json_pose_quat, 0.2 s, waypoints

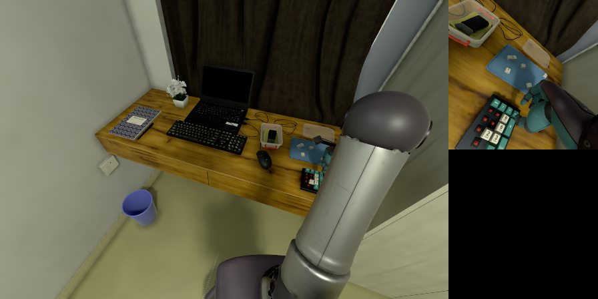R 507 -268 60, -17 6 -98, 92 -35 -18, 13, tips 15 28 124, 15 67 126, 7 44 74, -10 40 66, -22 39 60. Base. Camera 21 154 694, 68 1 -74, 1 -100 0
{"arm": {"position": [0.507, -0.268, 0.060], "rotation": [0.074, -0.819, -0.566, 0.054], "gripper": 0.013, "thumb": [0.015, 0.028, 0.124], "index": [0.015, 0.067, 0.126], "middle": [0.007, 0.044, 0.074], "ring": [-0.010, 0.040, 0.066], "little": [-0.022, 0.039, 0.060]}, "base": [0.000, 0.000, 0.000]}

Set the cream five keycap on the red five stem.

{"arm": {"position": [0.560, -0.312, 0.058], "rotation": [0.047, -0.827, -0.560, 0.035], "gripper": 0.012, "index": [0.015, 0.066, 0.126], "middle": [0.007, 0.043, 0.074]}}
